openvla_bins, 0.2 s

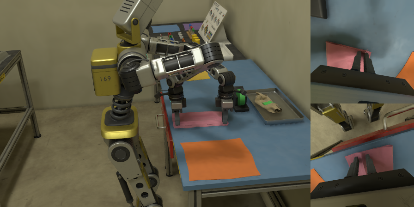R 103 84 1670, 8 89 44, 0 -44 90, 21. L 321 77 1653, 4 89 45, 0 45 -89, 10. Base. Camera 1713, -6 -90 -44

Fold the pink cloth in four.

128 129 126 128 128 128 57 128 129 127 127 128 128 29 128 128 128
